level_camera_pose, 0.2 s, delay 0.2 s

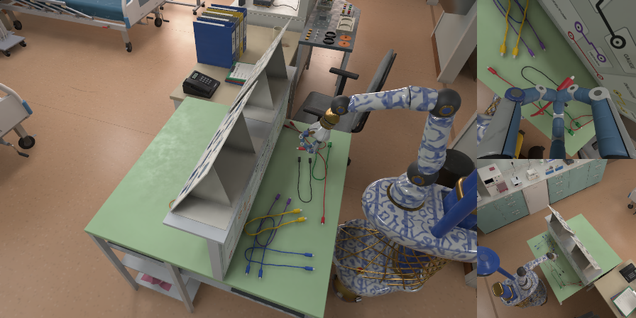R 291 933 873, -34 94 0, -2 0 100, 0, tips 0 -7 134, 6 4 131, -6 7 135. Base. Camera 1185, 0 75 66, 100 0 0
R573733468466594500498500600000t500500500i500500500m500500500 B500500500

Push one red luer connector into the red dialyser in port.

R572750483465594500500500600005t500515488i486492488m519485481
